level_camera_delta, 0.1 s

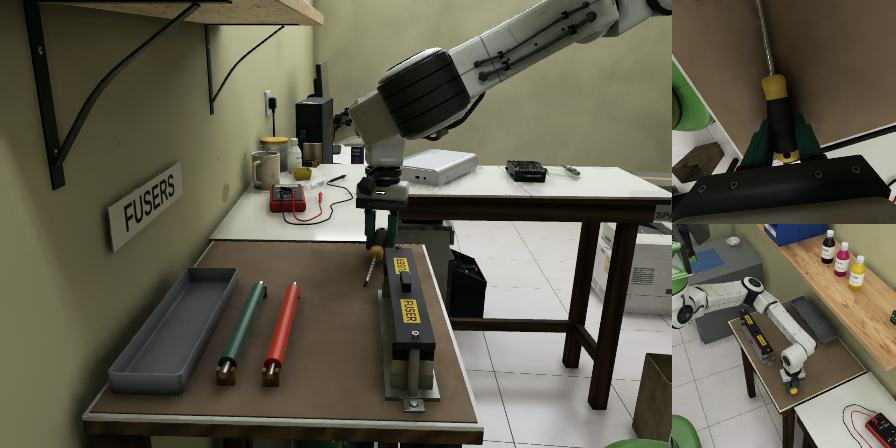R 89 373 1042, -1 100 -3, -97 0 23, 32. Base. Camera 398, 0 31 95, 100 0 0

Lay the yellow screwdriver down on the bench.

R500512502502500499513
